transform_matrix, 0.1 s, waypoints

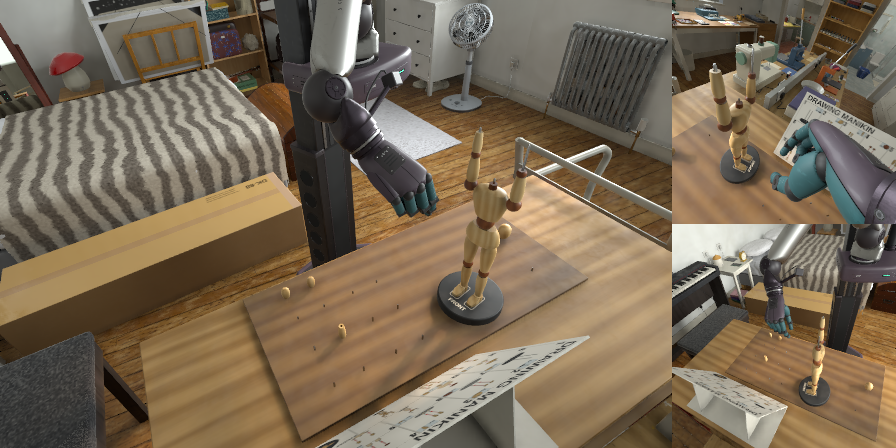R 483 -327 305, 5 34 -94, 99 -16 0, 15, tips 15 25 124, 16 69 125, 6 43 73, -10 41 64, -22 40 58. Base. Camera 763 -793 721, -55 53 -64, 74 67 -8
matrix: 0.150 0.987 0.054 0.483 0.926 -0.160 0.343 -0.327 0.347 -0.001 -0.938 0.305; gripper: 0.015; thumb: 0.015 0.025 0.124; index: 0.016 0.069 0.125; middle: 0.006 0.043 0.073; ring: -0.010 0.041 0.064; little: -0.022 0.040 0.058
base: 0.000 0.000 0.000

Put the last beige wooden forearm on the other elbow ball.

matrix: 0.228 0.969 0.091 0.447 0.909 -0.245 0.336 -0.396 0.349 0.006 -0.937 0.220; gripper: 0.016; thumb: 0.016 0.026 0.124; index: 0.015 0.068 0.125; middle: 0.006 0.043 0.074; ring: -0.010 0.041 0.066; little: -0.021 0.039 0.060
